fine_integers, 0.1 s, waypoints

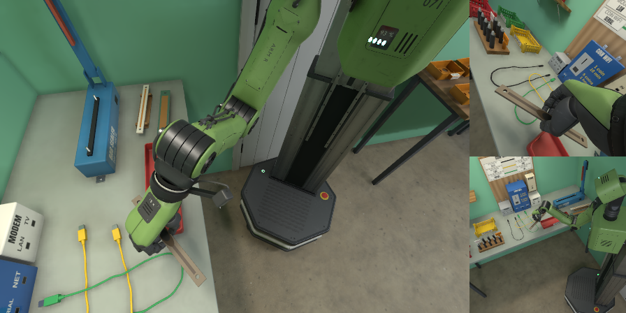R 560 -261 944, -4 1 -100, 92 -39 -4, 14, tips 15 32 124, 24 61 125, 7 62 125, -11 43 56. Base. Camera 616 -103 1419, -51 -20 -84, -41 91 4
56003,-26103,94433,-25916,-17239,503,1443,1515,3226,12411,2385,6146,12482,716,6192,12504,-1068,4274,5597,0,0,0

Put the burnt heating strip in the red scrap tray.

51206,-30779,92888,-27608,-14410,579,0,1711,5223,11712,2186,5194,12190,617,5141,12105,-1071,4279,5508,0,0,14
